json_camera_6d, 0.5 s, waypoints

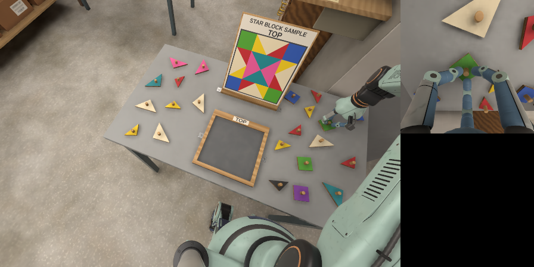R 555 -53 763, 0 40 92, -62 -72 31, 19, tips 0 -18 147, 15 9 147, -15 9 147. Base. Head 21 67. Camera 714, 0 -39 -92
{"arm": {"position": [0.555, -0.053, 0.763], "rotation": [-0.788, 0.566, -0.243, -0.616, -0.723, 0.314], "gripper": 0.019, "thumb": [0.000, -0.018, 0.147], "index": [0.015, 0.009, 0.147], "middle": [-0.015, 0.009, 0.147]}, "base": [0.000, 0.000, 0.000], "head": [0.366, 1.167]}

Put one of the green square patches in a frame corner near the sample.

{"arm": {"position": [0.556, -0.050, 0.770], "rotation": [-0.788, 0.565, -0.247, -0.616, -0.720, 0.320], "gripper": 0.000, "thumb": [0.000, -0.011, 0.147], "index": [0.006, 0.004, 0.145], "middle": [-0.006, 0.004, 0.145]}, "base": [0.000, 0.000, 0.000], "head": [0.366, 1.166]}
